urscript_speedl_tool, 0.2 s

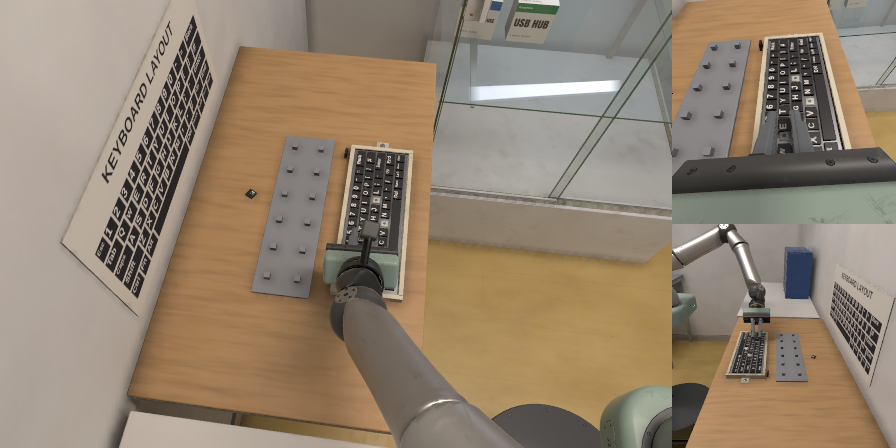R 39 758 405, 7 56 82, 100 1 -8, 15. Base. Camera 1652, -1 87 49, 100 1 0

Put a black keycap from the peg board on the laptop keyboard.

speedl(in_tool([-0.027, -0.009, -0.023, -0.15, -0.01, 0.07]), a=5)
rq_move(255)
set_base([0.000, 0.000, 0.00])
